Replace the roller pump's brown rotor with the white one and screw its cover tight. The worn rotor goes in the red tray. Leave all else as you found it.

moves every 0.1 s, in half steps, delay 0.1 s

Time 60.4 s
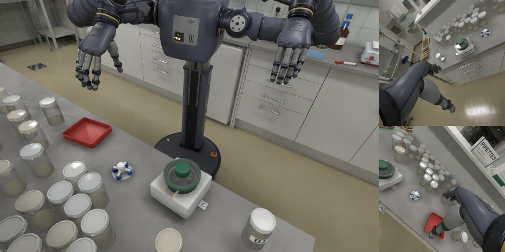C540 R445572386500600500462500407096t515488623i521606624m504606625r487607622l472604602e403550465 L566562389500600500538500593096t515512623i521394624m504394625r487393622l472396602e631554453

hold
B505500502
B516500506
B532500512
B545501518
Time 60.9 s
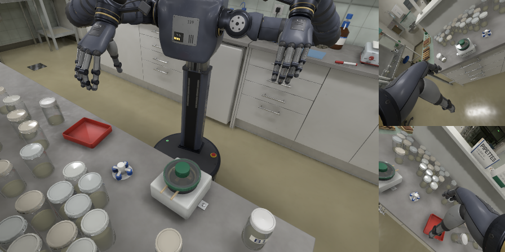C540 R445571382500600499463499407096t515488623i521606624m504606625r487607622l472604602e402550462 L566562387500600499537501593096t515512623i521394624m504394625r487393622l472396602e631554452

L496506486 B554501521
L499504492 B557501521
B555501520
B546501518
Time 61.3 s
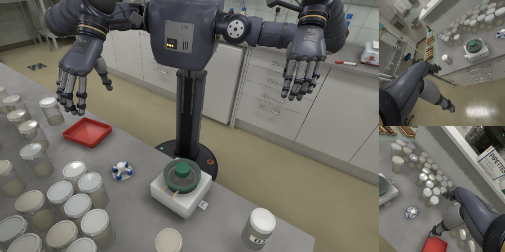C540 R445572355500600500469500405096t515488623i521606624m504606625r487607622l472604602e398550436 L566563367500600500531500595096t515512623i521394624m504394625r487393622l472396602e627554438

B534501513
B519500506
L501496508
hold
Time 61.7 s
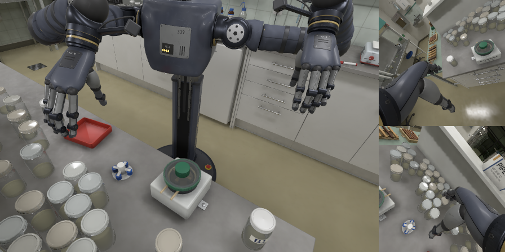C540 R447572340500600501472501404096t515488623i521606624m504606625r487607622l472604602e397550417 L567563357500600500528500596096t515512623i521394624m504394625r487393622l472396602e625554429

hold
hold
hold
hold
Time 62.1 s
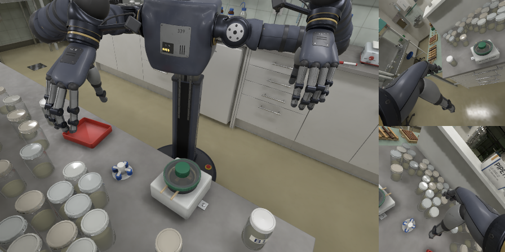C540 R447572342500600500472500404096t515488623i521606624m504606625r487607622l472604602e396550417 L567562359500600500528500596096t515512623i521394624m504394625r487393622l472396602e625554429

hold
hold
hold
Rr500499500
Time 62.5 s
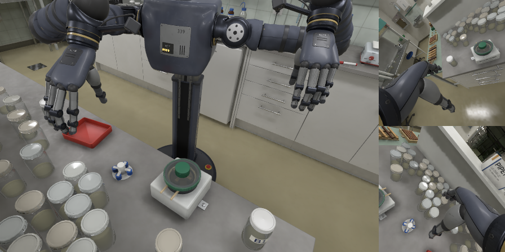C540 R447572342500600500472500404096t515488623i521606624m504606625r487607622l472604602e396550417 L567562359500600500528500596096t515512623i521394624m504394625r487393622l472396602e625554429

Ri501500500m501500500r500480501l501492504
Ri502500500m502500500r501448487l503463506
Rr502437457l507439486
Ri502500500r502457447l507445457
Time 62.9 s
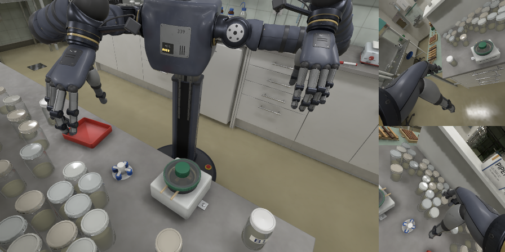C540 R447572342500600500472500404096t515488623i522605624m505606625r488569617l473581609e396550417 L567562358500600500528500596096t515512623i521394624m504394625r487393622l472396602e625554429

Rr502485460l504472453
Rr501498486l501496471
Rr500500498l500501493
Rr500500498l501500498
